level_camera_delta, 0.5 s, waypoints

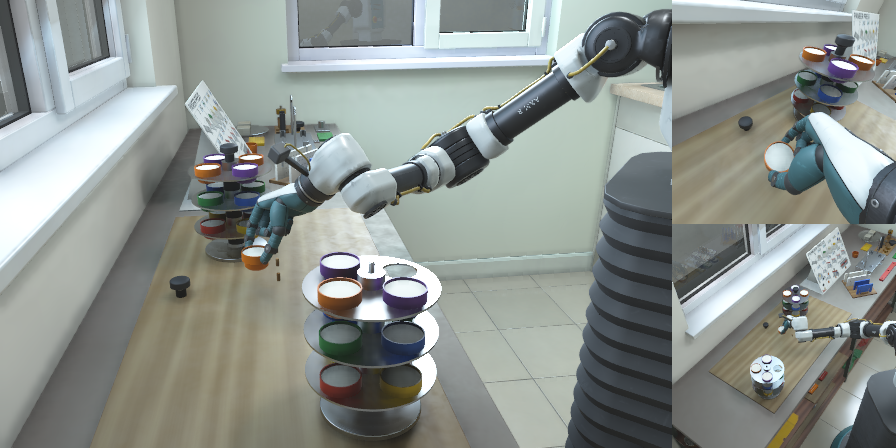R -141 408 929, -40 88 -26, -56 0 83, 28, tips 15 16 124, 15 75 125, 6 44 68, -10 40 60, -21 40 54. Base. Camera 504, 0 36 93, 100 1 0

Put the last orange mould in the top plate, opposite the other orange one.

R576423410498486502485t501515497i501486498m500500495r500501496l500501497 B500500500
